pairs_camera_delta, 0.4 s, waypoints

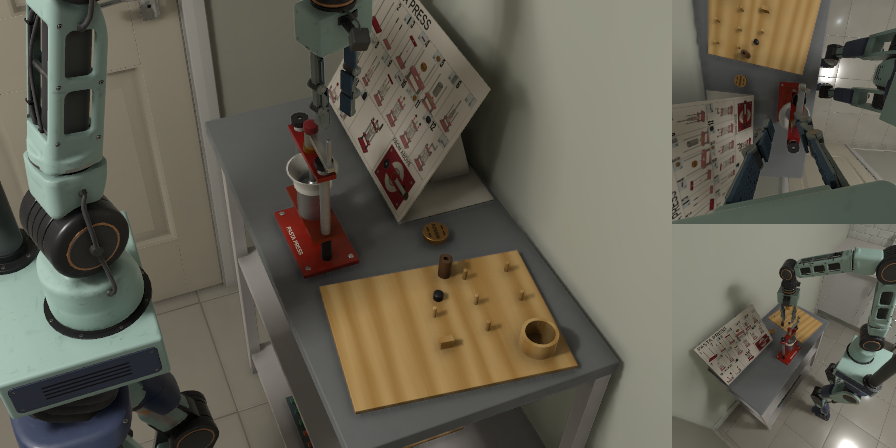R -2 -175 1286, 1 71 71, -76 46 -45, 38. Base. Camera 1089, -1 -71 -71

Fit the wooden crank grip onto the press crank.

position x=+101 y=+100 z=+39 rotation rx=-0.1 ry=+0.0 rz=+0.0 | base forward=+0 left=+0 turn_left=+0.0
